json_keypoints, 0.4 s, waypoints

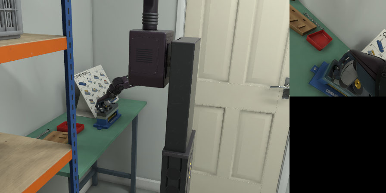R 390 -285 92, 0 -1 -100, 100 -5 0, 5, tips 15 27 89, 15 54 92, 5 37 54, -8 33 49, -18 33 44. Base. Camera -247 1107 663, 25 -92 -30, -96 -28 4
{"arm": {"points": [390.8, -284.5, 212.4, 377.8, -284.7, 92.4, 403.2, -285.9, 92.3], "thumb": [14.7, 27.3, 89.3], "index": [14.7, 54.1, 91.5], "middle": [5.4, 36.6, 53.8], "ring": [-8.0, 33.3, 48.7], "little": [-18.2, 33.1, 43.6]}, "base": [0.0, 0.0, 0.000]}

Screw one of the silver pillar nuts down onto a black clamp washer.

{"arm": {"points": [392.5, -285.7, 213.0, 379.8, -294.7, 93.1, 404.3, -277.6, 92.9], "thumb": [14.3, 24.1, 90.4], "index": [14.5, 55.7, 91.9], "middle": [5.4, 36.5, 58.8], "ring": [-8.0, 34.2, 52.9], "little": [-18.2, 33.1, 46.6]}, "base": [0.0, 0.0, 0.001]}
